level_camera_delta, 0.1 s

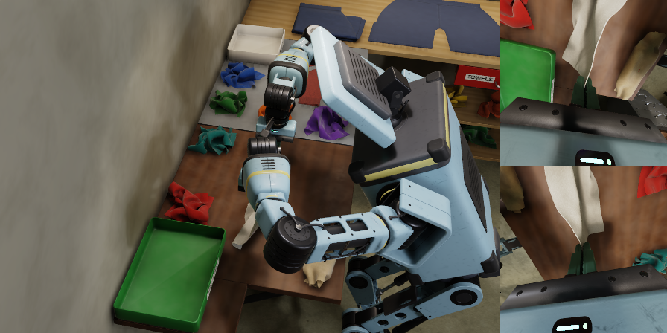R 103 1216 1418, -1 100 -4, -98 0 20, 2. L 56 1215 1197, 0 100 3, 98 1 -20, 2. Base. Camera 1387, 2 67 75, 100 -3 0

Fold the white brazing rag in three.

R512497500501500501498 L511497498500500500498 B500500500
